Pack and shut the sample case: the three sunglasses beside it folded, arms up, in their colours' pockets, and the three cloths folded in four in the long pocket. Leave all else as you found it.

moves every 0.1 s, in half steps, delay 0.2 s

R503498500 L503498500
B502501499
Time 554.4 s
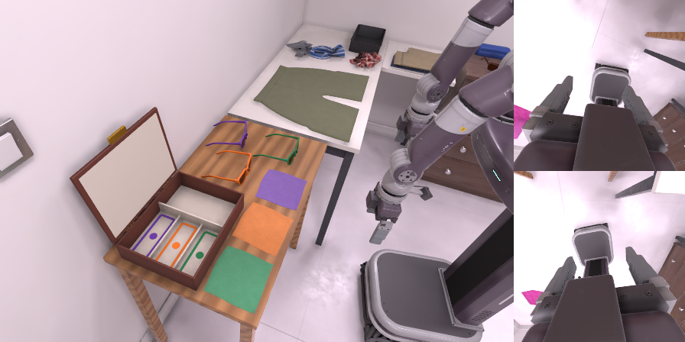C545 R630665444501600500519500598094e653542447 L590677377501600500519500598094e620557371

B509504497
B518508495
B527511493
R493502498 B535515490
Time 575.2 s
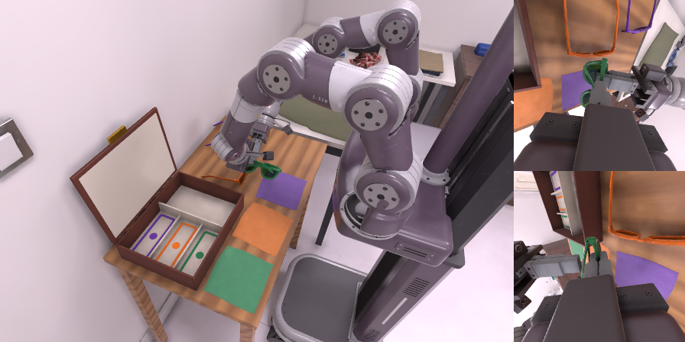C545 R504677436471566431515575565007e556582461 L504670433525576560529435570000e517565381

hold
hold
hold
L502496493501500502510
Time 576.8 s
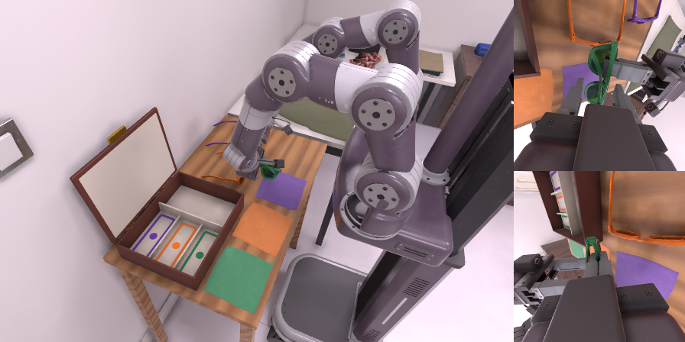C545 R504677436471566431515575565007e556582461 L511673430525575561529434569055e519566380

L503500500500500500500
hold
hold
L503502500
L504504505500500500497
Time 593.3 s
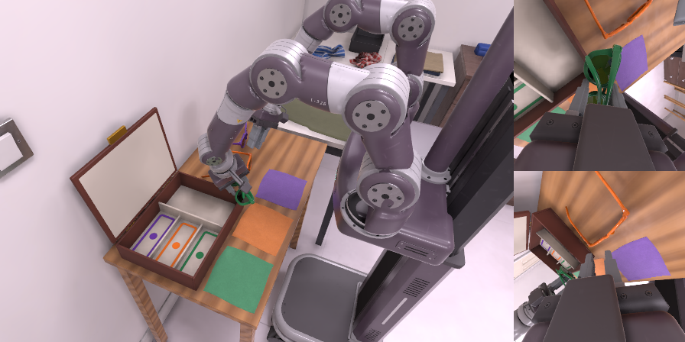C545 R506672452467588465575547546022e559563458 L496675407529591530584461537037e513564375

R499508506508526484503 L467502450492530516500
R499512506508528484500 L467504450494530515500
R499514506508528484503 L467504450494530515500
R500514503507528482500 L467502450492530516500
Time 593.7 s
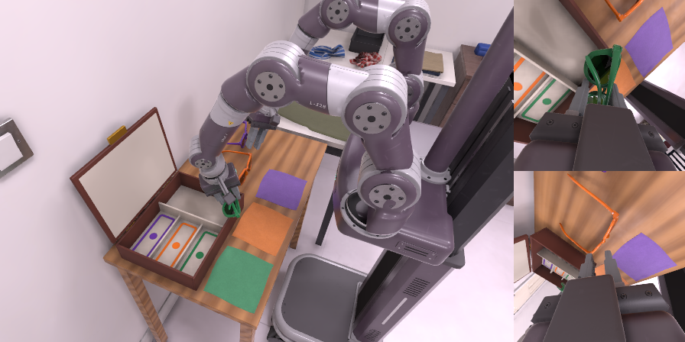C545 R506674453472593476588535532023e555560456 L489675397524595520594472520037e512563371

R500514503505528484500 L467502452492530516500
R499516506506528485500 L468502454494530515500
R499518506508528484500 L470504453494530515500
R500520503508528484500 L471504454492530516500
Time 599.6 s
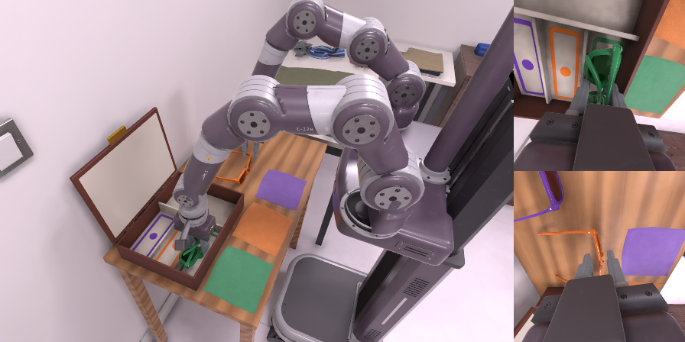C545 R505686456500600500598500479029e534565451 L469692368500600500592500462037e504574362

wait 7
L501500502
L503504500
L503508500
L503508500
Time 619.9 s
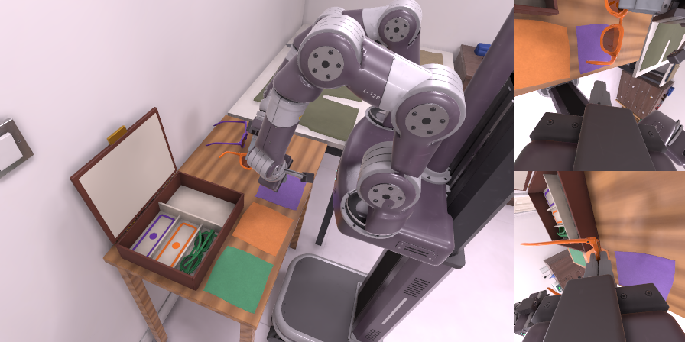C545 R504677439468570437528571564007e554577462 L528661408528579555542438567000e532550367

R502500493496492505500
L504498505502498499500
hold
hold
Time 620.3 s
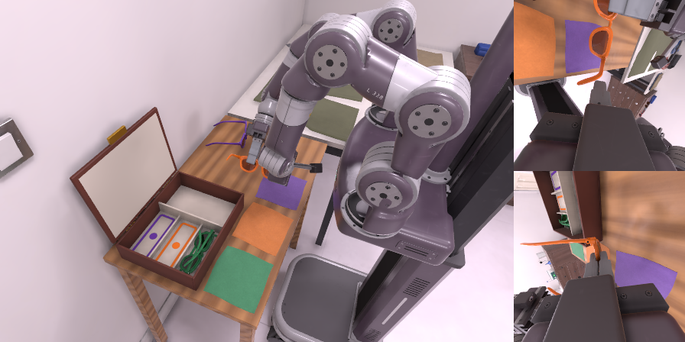C545 R504677437471565430514575564007e553580463 L531661414526576560530435570000e534551369

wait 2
L498502504
L492506509
L485510514
L478510517502498499500
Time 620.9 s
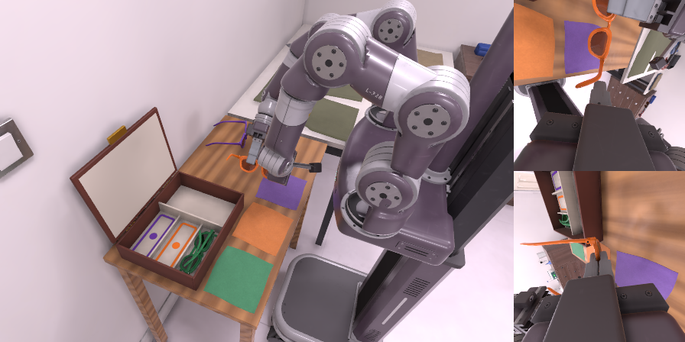C545 R504677437470565430514575564007e553580463 L531661415526576560530434569000e534551369

L473506518
L470502517
L472504519
L474508519
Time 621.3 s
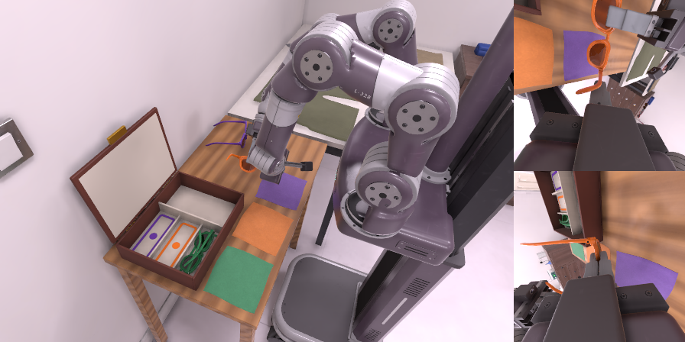C545 R504677437470565430514575564007e553580463 L526663418526575561529434569000e530554371

L478512521
L480514523
L484516525
L488518524
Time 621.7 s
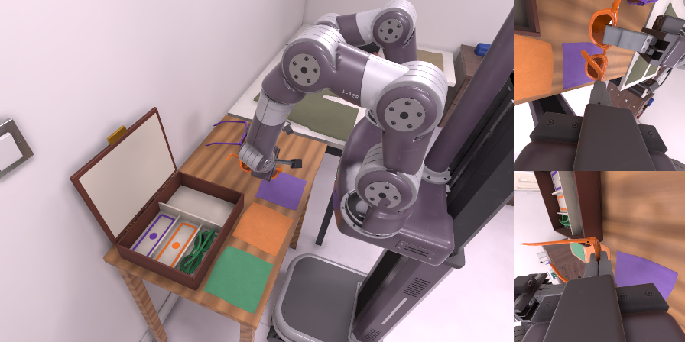C545 R504677437470565430514575564007e553580463 L520666423526575561529434569000e527557374

L492520523
L497522522
L500518517
L502512513
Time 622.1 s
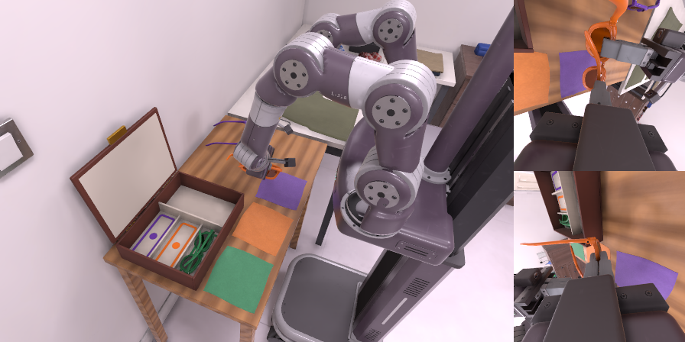C545 R504677437470565430514575564007e553580463 L517670428526575561529434569000e524562378

L502506506
hold
hold
L502498499
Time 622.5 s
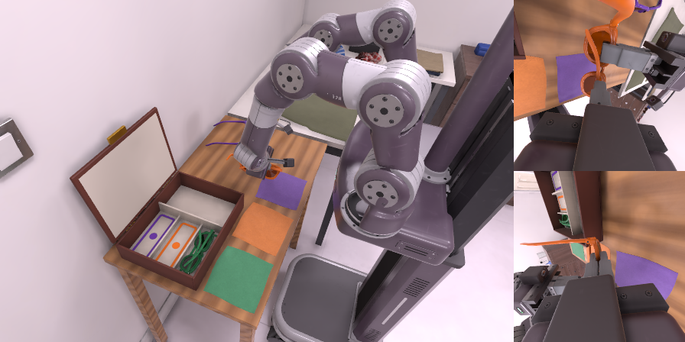C545 R504677437470565430514575564007e553580463 L517673430526575561529434569000e523565380

L502496499
L499488496
L497476492500500503500
L493464490
L487454490
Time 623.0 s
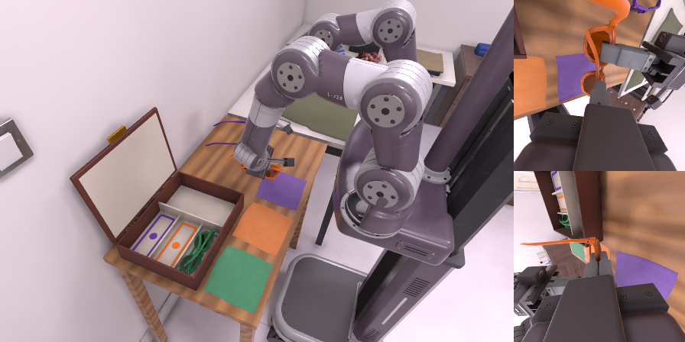C545 R504677437470565430514575564007e553580463 L517671430526575561529434569000e523564380

L480450493
L473452498
L468456504
L463462508
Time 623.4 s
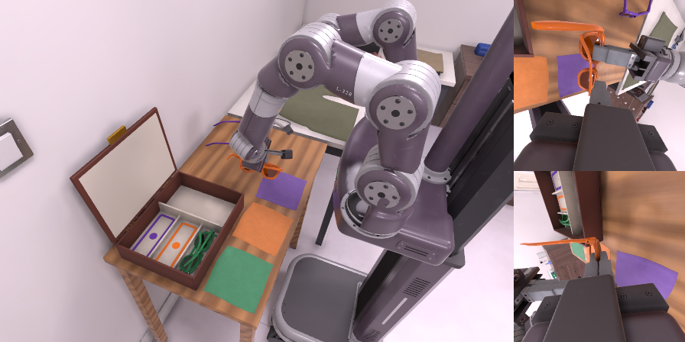C545 R504677437470565430514575564007e553580463 L513661428525575561529434570000e525556376

L458472511
L455478516
L452486519
L452490519
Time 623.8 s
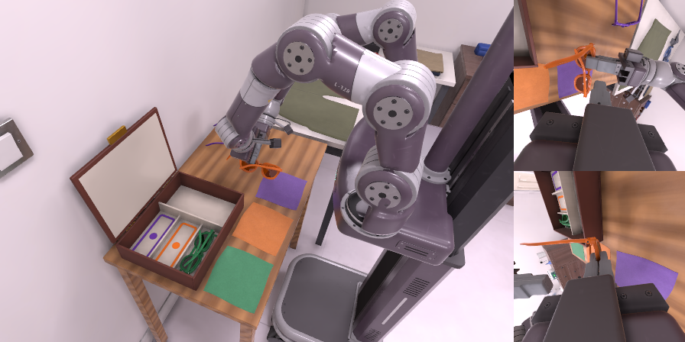C545 R504677437470565430514575564007e553580463 L505655430525576561529434570000e524553376

L452494519
L452496519
L452504519
L454512515
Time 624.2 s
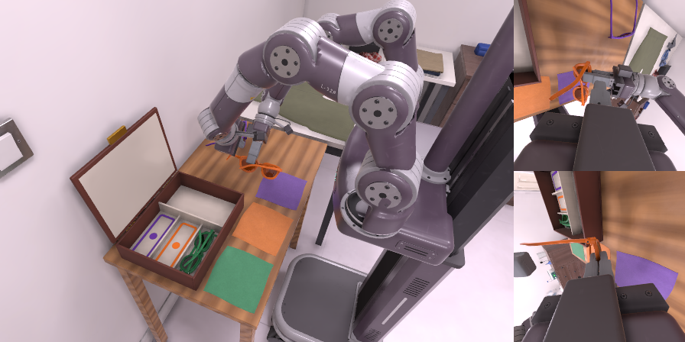C545 R504677437470565430514575564007e553580463 L493653435525576560529434570000e518557378

L462524503
L477534492
L501534484
L522526483
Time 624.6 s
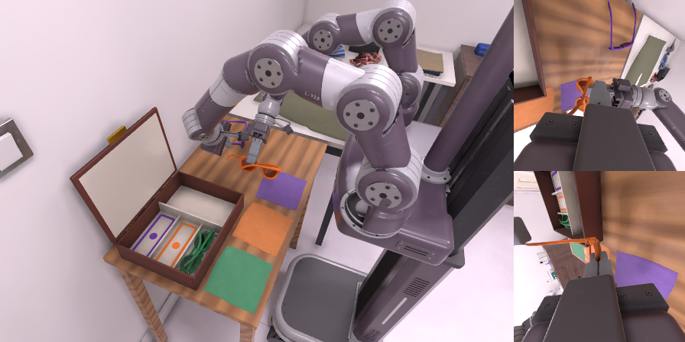C545 R504677437470565430514575564007e553580463 L486657436526576560529434570000e513562379

L541514484
L551510484
L553512488
L552518493
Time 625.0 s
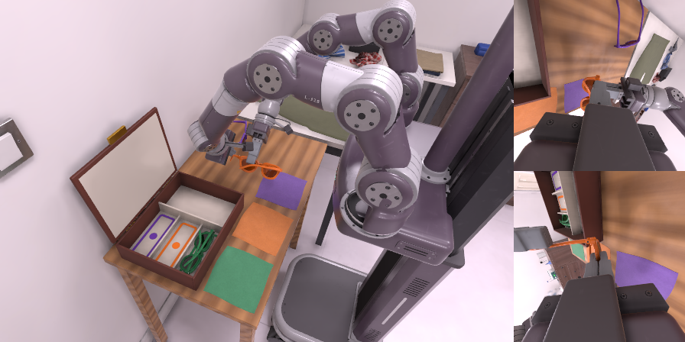C545 R504677437470565430514575564007e553580463 L491662433525575561529434569000e513564379

L550524503
L544528509
L533526510
L522520509
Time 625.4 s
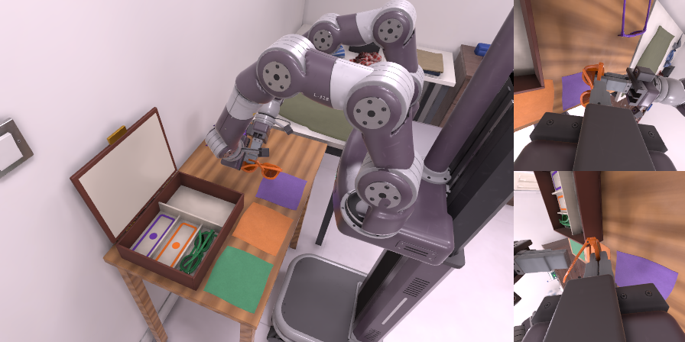C545 R504677437470565430514575564007e553580463 L501667433525575561529434570000e517563379

L511510504
L506502501
hold
hold
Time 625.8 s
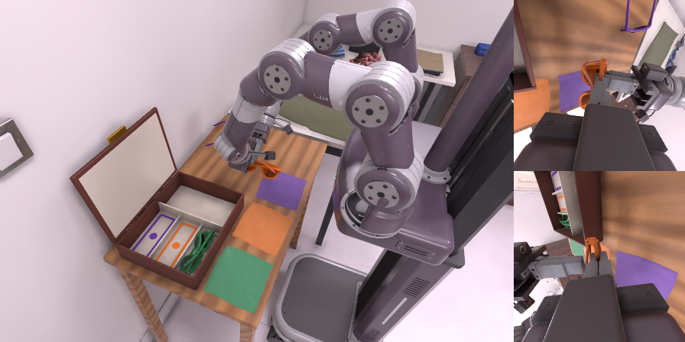C545 R504677437470565430514575564007e553580463 L505671435525576561529434570000e518566382

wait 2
L503500500
hold
L503500500
hold
L503500500
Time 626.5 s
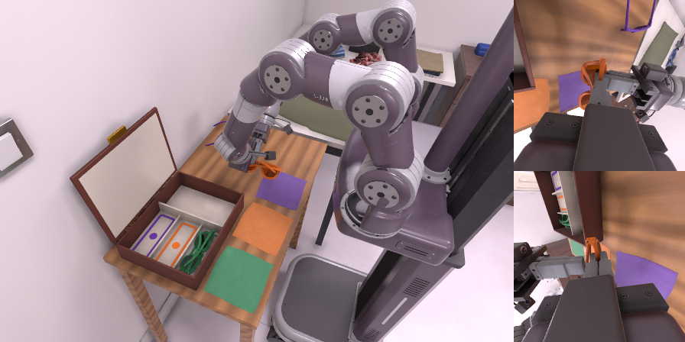C545 R504677437470565430514575564007e553580463 L505671435525575561529434570000e518566382

hold
L503500500
L501500502
hold
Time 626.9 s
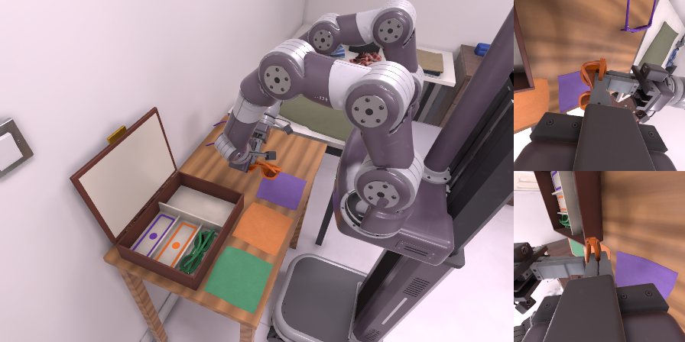C545 R504677437470565430514575564007e553580463 L505671435525575561529434570000e518566382

L502500499
hold
L503500500499500498500
L503500500
L502498499500500500500
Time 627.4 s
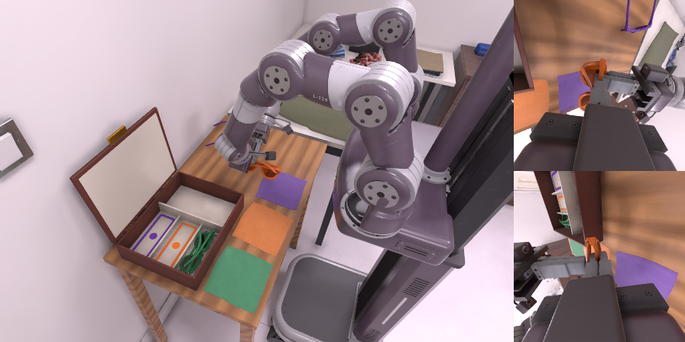C545 R504677437470565430514575564007e553580463 L505671435525575561529434570000e518567382

hold
hold
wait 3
L502496496500500500510
L503494490500500500522
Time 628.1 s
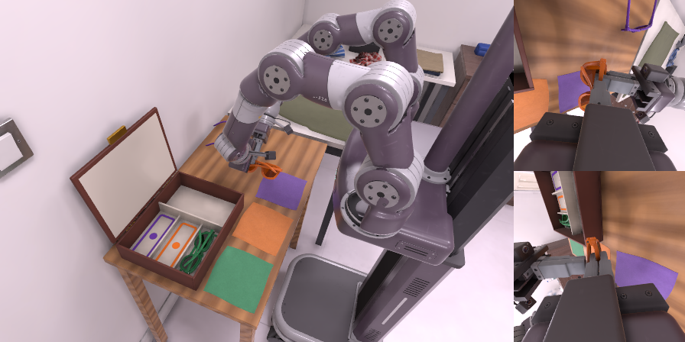C545 R504677437470565430514575564007e553580463 L505671435525576560529435570000e518567382

L505492484
L508492481500500500513
L514496482
L519500486500500500515
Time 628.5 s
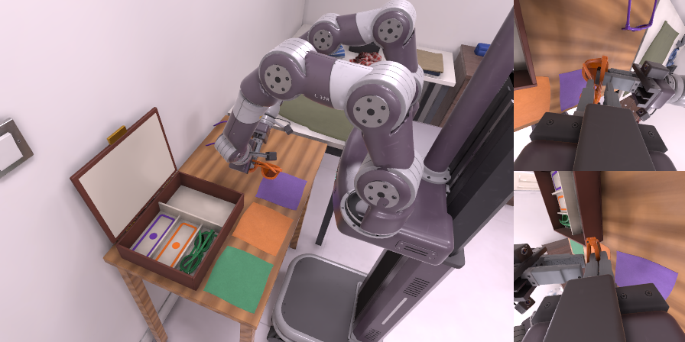C545 R504677437470565430514575564007e553580463 L506670433525576560529434570034e518566381

L520504487
L520506490500500500504
L516512498
L511516504
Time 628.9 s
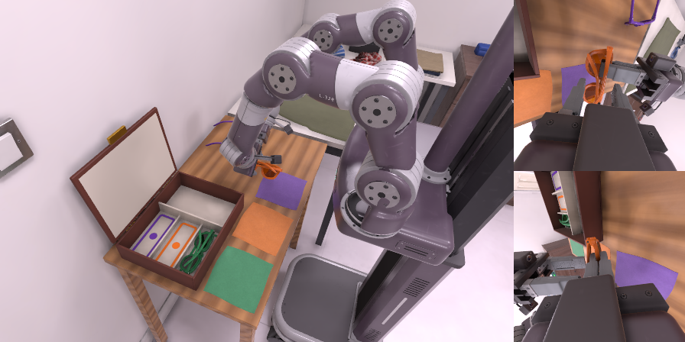C545 R504677437470565430514575564007e553580463 L509671431525576560529435570054e519565380

L507516510
L507516512500500500497
L508516514
L510516513500500500497
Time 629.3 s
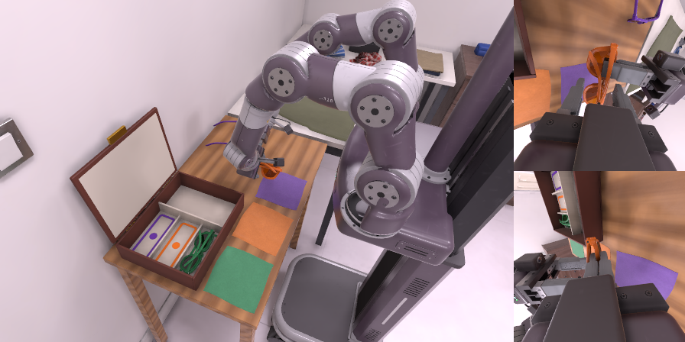C545 R504677437470565430514575564007e553580463 L511674432525576560529434570052e520567381

L508516511
L507514512
L506512511
L505508506
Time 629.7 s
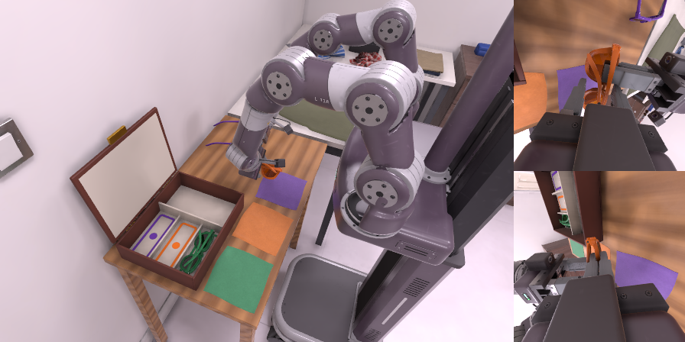C545 R504677437470565430514575564007e553580463 L512678435526576560529435570048e519570384

hold
L502500499501500502497
L502498499501500502497
L502498499500500500500
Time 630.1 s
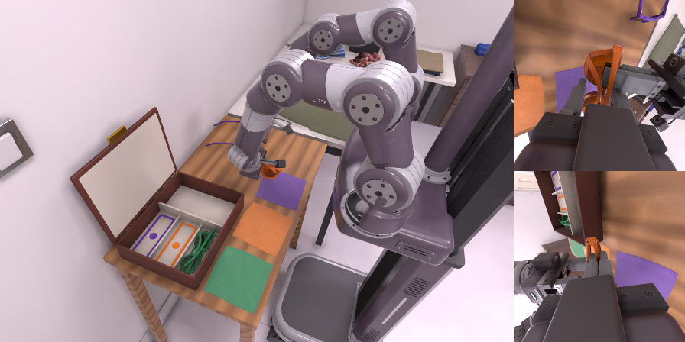C545 R504677437470565430514575564007e553580463 L513680436525576560529435570048e520572385

hold
hold
hold
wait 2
L502500499
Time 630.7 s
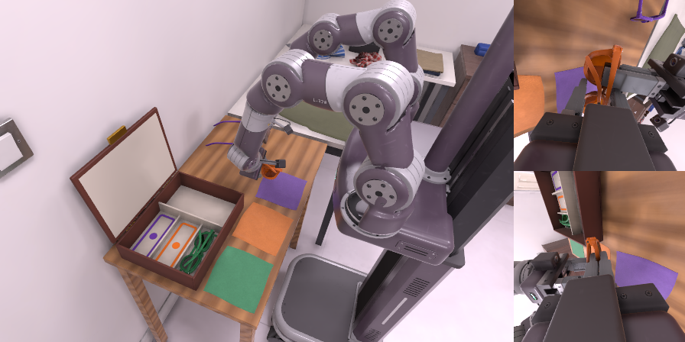C545 R504677437470565430514575564007e553580463 L513680436525576560529435570045e520572385

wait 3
L502498499500500500497
hold
L502498499500500500497
hold
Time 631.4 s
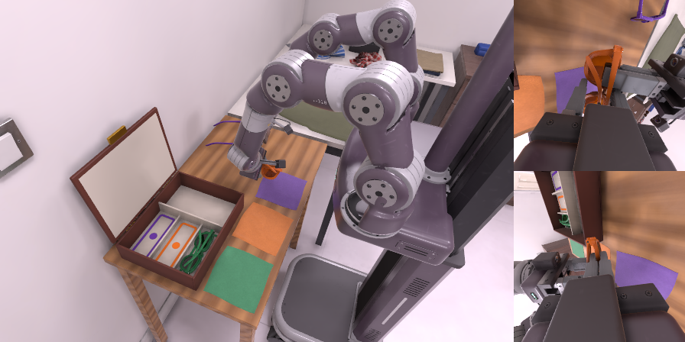C545 R504677437470565430514575564007e553580463 L513680436525576560529435570042e520572385

L500498497500500500497
hold
hold
L502498499
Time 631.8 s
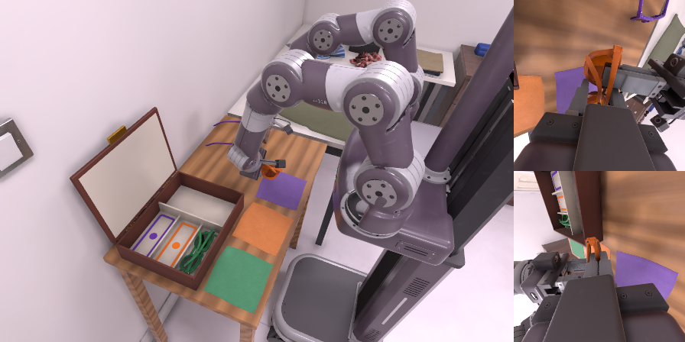C545 R504677437470565430514575564007e553580463 L513680436526576560529435570038e520572385

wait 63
R503500500500500500503
hold
R501500502
hold
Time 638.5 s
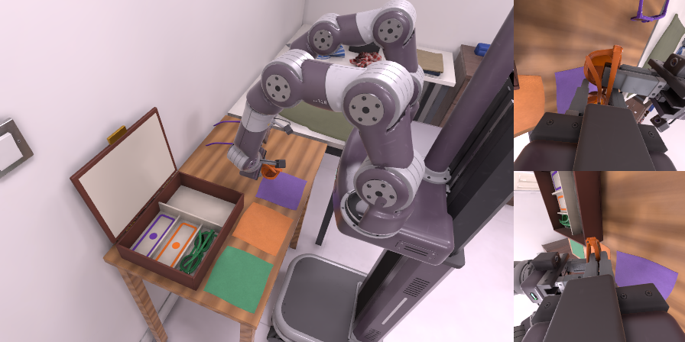C545 R504678437470565430514575564009e553580463 L513680436526576560529435570038e520572385

hold
R502496503
R506490508
R509484516
R511478522
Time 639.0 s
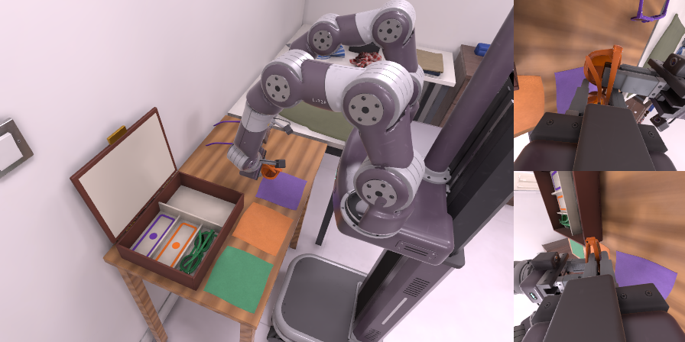C545 R504678437471565430514576564009e553580463 L513680436526576560529435570037e519572385

R514476525
R514474525
R509484516
hold
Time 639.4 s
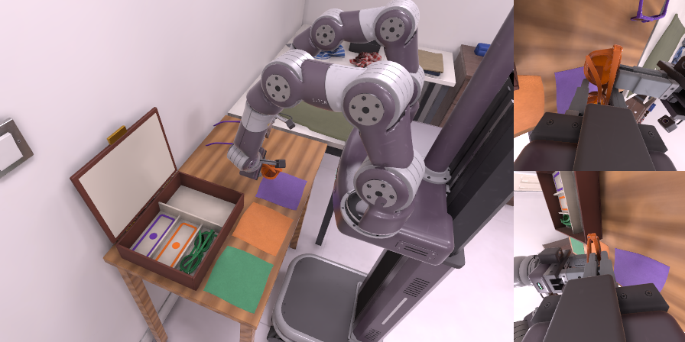C545 R506674441470565430514575564009e555577465 L513680436526576560529435570038e520572385

R502498499
hold
hold
hold
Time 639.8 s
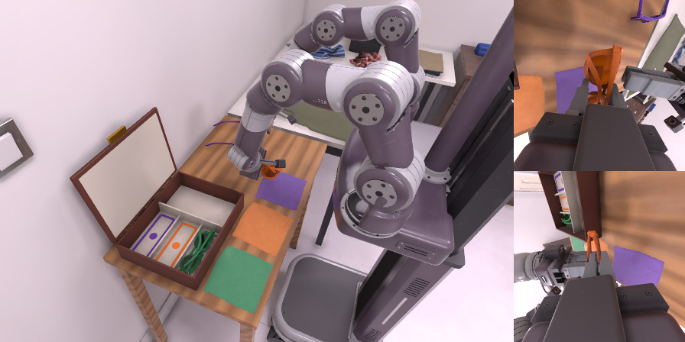C545 R507672443470565430514575564009e555575467 L513680436526576560529435570038e519572385

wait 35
R500498507502504496505 L496496491500506503500
R500496517504510492504 L488492481498512507500
R500494527507516490500 L480488470496520511500
R499496536509522488500 L474486462495526514500
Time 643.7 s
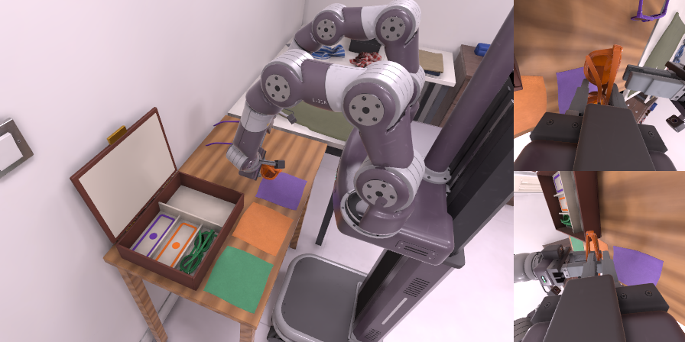C545 R507672444470566431517575564013e555575467 L512679435526576559531435569038e519572385

R499498538509524486500 L472486459494530515500
R499498538508524484503 L472486459494530515500
R499498538508524484500 L470488460494530515500
R500498540511524484500 L467490460494530515500
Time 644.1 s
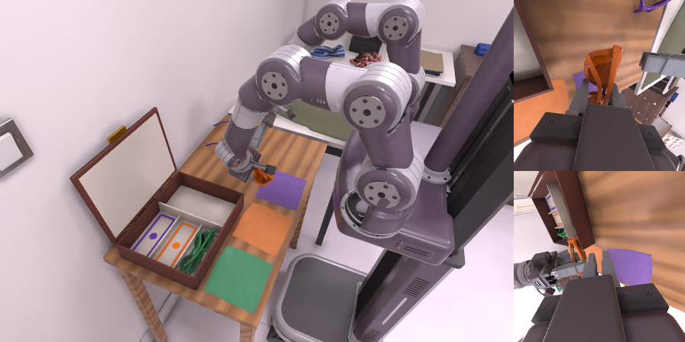C545 R506671452467573440534569565015e557572467 L507677428529581551550442564038e517569382

R499498538511524484500 L467492460494530515500
R499500538511524484504 L467492460494530515500
R497500540509522486500 L466496458494530515500
R497500540509522486500 L463500458494530515500
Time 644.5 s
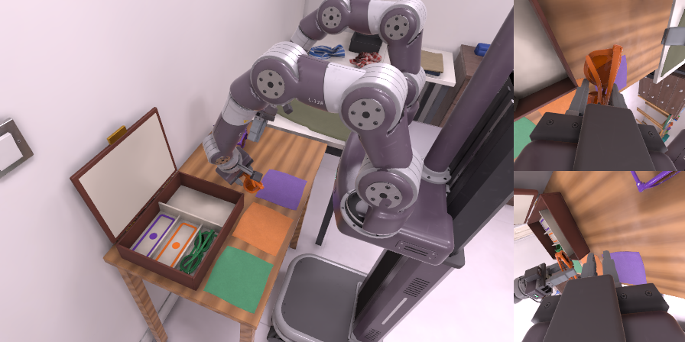C545 R506671460466580451552559561020e558568468 L500675419530586542568450554038e514566379

R498502541510524483500 L460500457492530516500
R500502543511524484500 L456500455493530518500
R498502544509524486500 L456500455495530516500
R497504542509524486504 L456502455494530515500
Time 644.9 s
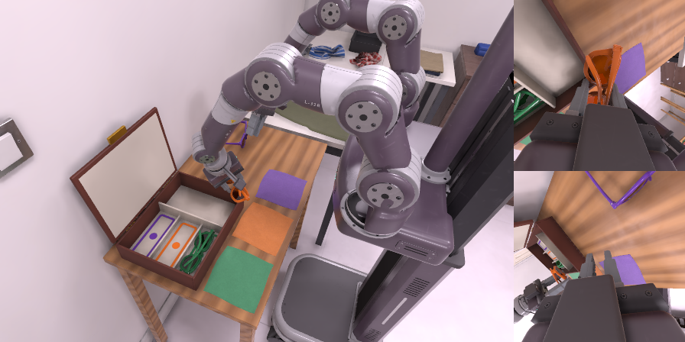C545 R505672469469587462568548555020e557566469 L492675410529591531583460539038e512566376

R498508544511524484500 L454502455492530516500
R498508544511524484503 L454502455492530516500
R498510544511524484500 L453502458494530515500
R495512544509524486500 L453502458494530515500
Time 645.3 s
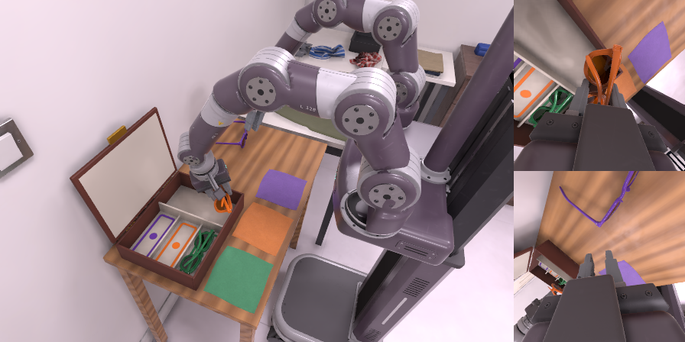C545 R504674478473592473581537545025e555565471 L482676401525595521593471522038e509567373

R495514544509524486500 L453504458495530516500
R497514542511522484500 L452504459493530518500
R497516542511522484503 L454504459492530516500
R497518542509524486504 L454502459494530515500
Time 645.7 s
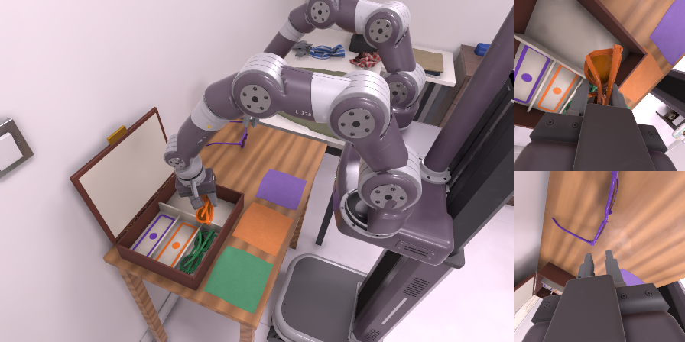C545 R503677488480596483592525532025e552567473 L472677392518597513598481502038e506568371

R497518542509526486500 L456504461494530515500
R497518542511524484500 L456506461494530515500
R497520542510524483500 L453516458495530516500
R496520541509524486500 L451526454495528516500
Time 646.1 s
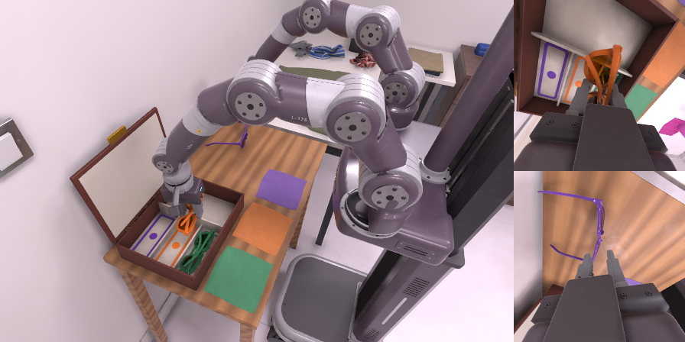C545 R502681497489599492598512517029e548571476 L463678384510599505598491481038e504570368

R497518532509520488500 L458530461495522514500
R500512523507514490500 L470524473494516509500
R501506512 L486512485496508505500
hold
